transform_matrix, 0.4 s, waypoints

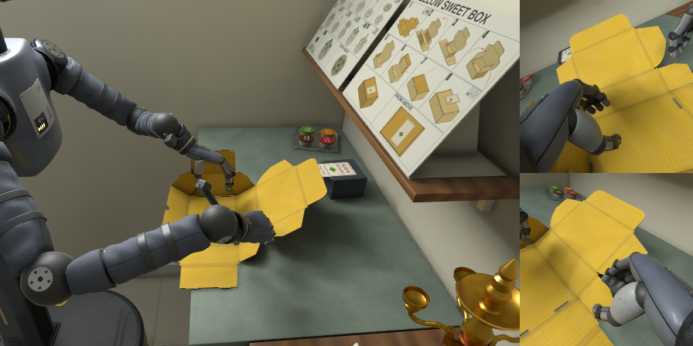R 617 -233 73, -8 43 -90, 90 41 12, 40, tips 15 19 124, 21 74 125, 4 75 125, -12 75 122, -27 77 109. L 547 -33 80, 14 -30 -94, -99 -4 -14, 50, tips 15 -15 124, 21 -80 125, 4 -80 125, -13 -81 121, -28 -83 110. Base. Camera 534 -965 717, 12 84 -53, 99 -12 4
right matrix: -0.420 0.904 -0.082 0.617 0.803 0.412 0.430 -0.233 0.422 0.115 -0.899 0.073; gripper: 0.040; thumb: 0.015 0.019 0.124; index: 0.021 0.074 0.125; middle: 0.004 0.075 0.125; ring: -0.012 0.075 0.122; little: -0.027 0.077 0.109
left matrix: -0.004 -0.990 0.141 0.547 -0.954 -0.038 -0.296 -0.033 0.298 -0.136 -0.945 0.080; gripper: 0.050; thumb: 0.015 -0.015 0.124; index: 0.021 -0.080 0.125; middle: 0.004 -0.080 0.125; ring: -0.013 -0.081 0.121; little: -0.028 -0.083 0.110
base: 0.000 0.000 0.000

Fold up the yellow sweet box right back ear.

right matrix: -0.063 0.998 -0.007 0.645 0.818 0.056 0.572 -0.244 0.572 0.030 -0.820 0.037; index: 0.021 0.075 0.125
left matrix: -0.020 -1.000 0.020 0.547 -0.987 0.016 -0.162 -0.038 0.162 -0.023 -0.987 0.037; gripper: 0.052; thumb: 0.015 -0.014 0.124; index: 0.021 -0.080 0.126; middle: 0.004 -0.081 0.125; ring: -0.013 -0.082 0.121
base: 0.000 0.000 0.001
